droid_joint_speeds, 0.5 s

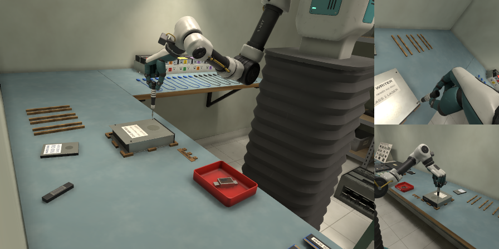R joints 8 9 106 -27 -101 67, 413 -373 968, 4 1 -100, 26 -97 1, 5, tips 15 32 124, 16 60 125, 6 44 66, -10 40 59, -20 38 54. Torso joints 456. Base. Camera 968 363 1226, -65 -65 -40, -73 67 9

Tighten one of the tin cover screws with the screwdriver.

[-0.52, 1.00, 0.38, 1.61, 0.92, -1.04, 1.00, 0.000, 0.000, 0.000, 0.000, 0.000, 0.000, 0.000, 0.000, 0.000, 0.000, 0.000, 0.000, 0.000, 0.000, 0.000, 0.000, 0.000, 0.000, 0.000]
